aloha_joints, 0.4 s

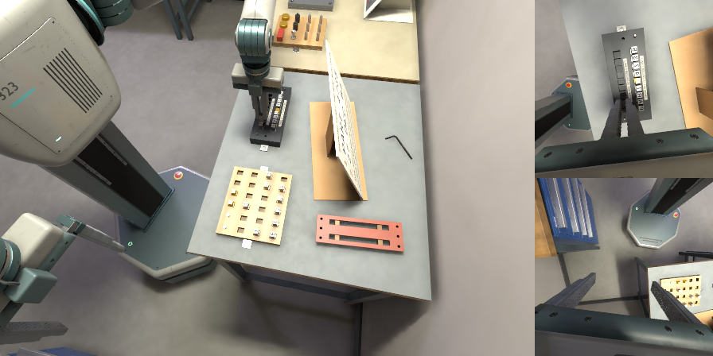R joints 101 57 -77 138 -69 101 -97, 393 -261 1074, 0 0 -100, 0 100 0, 128. L joints 84 67 -97 138 79 -83 -4, 404 316 871, 0 0 -100, 97 26 0, 11. Torso joints 687. Base. Camera 701 -162 1540, -24 38 -89, 89 44 -5
[1.459, 1.172, -1.693, 2.403, 1.374, -1.451, -0.064, 0.09, 1.768, 1.003, -1.336, 2.407, -1.197, 1.755, -1.690, 1.00, 0.687, 0.000, 0.000, 0.000]

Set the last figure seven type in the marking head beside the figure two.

[1.445, 1.168, -1.699, 2.399, 1.354, -1.441, -0.061, 0.05, 1.768, 1.003, -1.336, 2.408, -1.197, 1.755, -1.689, 1.00, 0.688, 0.000, 0.000, 0.000]
